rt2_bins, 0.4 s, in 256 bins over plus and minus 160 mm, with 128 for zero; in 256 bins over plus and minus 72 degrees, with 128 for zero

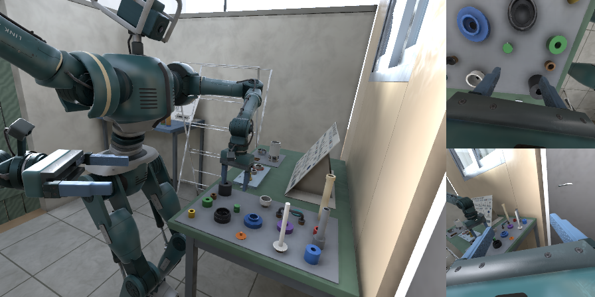R 320 -362 264, 82 57 -4, 57 -82 0, 110. L 402 64 80, -1 -1 -100, -99 10 1, 76. Base. Camera 666 -632 458, -40 86 -31, 90 44 7

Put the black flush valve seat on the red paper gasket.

0 128 128 128 128 128 128 0 131 62 122 128 128 128 79 128 128 128
